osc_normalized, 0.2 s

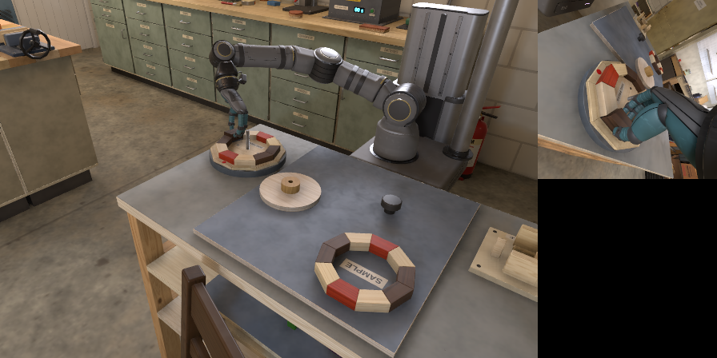R 419 -340 49, 19 -6 -98, 29 96 0, 23, tips 13 22 104, 18 57 105, 3 58 105. Base. Camera 1136 350 535, -66 -52 -55, -63 78 1

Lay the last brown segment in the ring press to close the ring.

[0.000, 0.006, -0.024, 0.000, 0.000, 0.000, 0.80, 0.000, 0.000, 0.000, 0.000, 0.000, 0.000, 0.000, 0.000, 0.000, 0.000, 0.000, 0.000]
